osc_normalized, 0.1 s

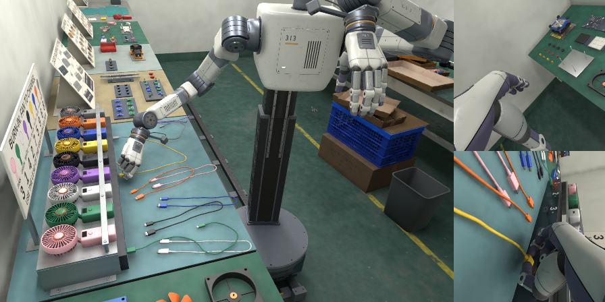R 259 -623 17, 21 -57 -79, 96 27 6, 4, tips 19 33 107, 19 59 108, 6 45 63, -10 43 56, -22 42 51. L 607 -14 498, 0 0 -100, -100 0 0, 96, tips 15 12 123, 21 -106 124, 4 -106 125, -13 -107 122, -28 -104 102. Base. Camera 1285 -321 791, -84 6 -54, 4 100 5

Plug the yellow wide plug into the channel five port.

[-0.003, -0.002, -0.001, 0.003, 0.001, 0.040, 1.00, 0.000, 0.000, 0.000, 0.000, 0.000, 0.000, 0.000, 0.000, 0.000, 0.000, 0.000, 0.000, 0.000, 0.000, 0.000, 0.000, 0.000, 0.000, 0.000, 0.000, 0.000, -1.00, 0.000, 0.000, 0.000, 0.000, 0.000, 0.000, 0.000, 0.000, 0.000, 0.000, 0.000, 0.000, 0.000, 0.000, 0.000, 0.000, 0.000, 0.000]
